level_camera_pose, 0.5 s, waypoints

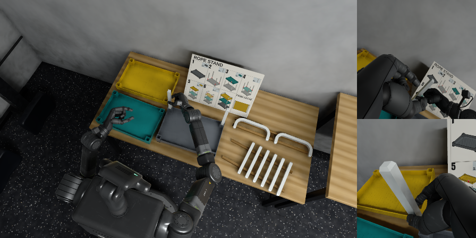R -51 1285 698, -75 60 26, 33 0 95, 4, tips 15 33 125, 16 59 126, 7 45 63, -10 43 56, -22 42 51. L -237 1119 530, 95 22 23, 20 13 -97, 13, tips 15 -27 124, 15 -66 126, 6 -44 75, -10 -40 66, -22 -39 60. Base. Camera 1437, 0 91 41, 100 0 0
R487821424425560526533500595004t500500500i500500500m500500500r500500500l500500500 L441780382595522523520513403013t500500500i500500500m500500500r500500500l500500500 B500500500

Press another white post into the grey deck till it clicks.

R487825424425560527533500594000t501512496i502489496l501499501 L441780382595522523520513403012i499500499m500501500l500500501
